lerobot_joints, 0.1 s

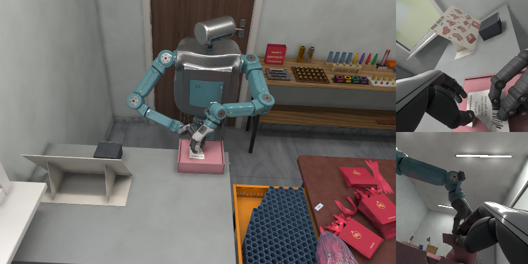R joints 45 39 -83 107 88 55 -35, 501 -32 893, 74 64 -22, 34 -7 94, 0, tips 15 40 123, 20 51 126, 4 52 125. L joints 86 16 -75 85 62 -64 21, 575 -29 902, 0 0 -100, -69 73 0, 29, tips 16 -26 124, 21 -70 125, 4 -70 126. Torso joints 235. Base. Camera 1804 -42 2041, -77 0 -64, -4 100 5
{"right_j1.pos": 45.1, "right_j2.pos": 38.8, "right_j3.pos": -83.5, "right_j4.pos": 106.9, "right_j5.pos": 87.5, "right_j6.pos": 54.9, "right_j7.pos": -34.8, "right_grip.pos": 0, "right_thumb_x.pos": 14.7, "right_thumb_y.pos": 40.5, "right_thumb_z.pos": 123.3, "right_index_x.pos": 20.4, "right_index_y.pos": 50.6, "right_index_z.pos": 125.5, "right_middle_x.pos": 3.8, "right_middle_y.pos": 51.9, "right_middle_z.pos": 124.5, "left_j1.pos": 86.1, "left_j2.pos": 16.3, "left_j3.pos": -75.5, "left_j4.pos": 85.4, "left_j5.pos": 62.1, "left_j6.pos": -64.0, "left_j7.pos": 21.5, "left_grip.pos": 30, "left_thumb_x.pos": 16.0, "left_thumb_y.pos": -26.0, "left_thumb_z.pos": 124.0, "left_index_x.pos": 20.9, "left_index_y.pos": -70.2, "left_index_z.pos": 125.3, "left_middle_x.pos": 4.0, "left_middle_y.pos": -70.0, "left_middle_z.pos": 125.5, "t1.pos": 234.5, "forward.pos": 0.0, "left.pos": 0.0, "turn_left.pos": 0.0}

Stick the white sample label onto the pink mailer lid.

{"right_j1.pos": 45.4, "right_j2.pos": 38.9, "right_j3.pos": -84.0, "right_j4.pos": 105.9, "right_j5.pos": 86.1, "right_j6.pos": 54.5, "right_j7.pos": -32.6, "right_grip.pos": 0, "right_thumb_x.pos": 17.4, "right_thumb_y.pos": 52.0, "right_thumb_z.pos": 119.0, "right_index_x.pos": 20.2, "right_index_y.pos": 40.2, "right_index_z.pos": 122.1, "right_middle_x.pos": 4.1, "right_middle_y.pos": 48.9, "right_middle_z.pos": 123.0, "left_j1.pos": 86.0, "left_j2.pos": 16.3, "left_j3.pos": -75.5, "left_j4.pos": 85.4, "left_j5.pos": 62.0, "left_j6.pos": -64.0, "left_j7.pos": 21.5, "left_grip.pos": 32, "left_thumb_x.pos": 16.0, "left_thumb_y.pos": -24.4, "left_thumb_z.pos": 124.0, "left_index_x.pos": 20.9, "left_index_y.pos": -69.9, "left_index_z.pos": 124.9, "left_middle_x.pos": 4.1, "left_middle_y.pos": -70.2, "left_middle_z.pos": 124.8, "t1.pos": 234.5, "forward.pos": 0.0, "left.pos": 0.0, "turn_left.pos": 0.0}
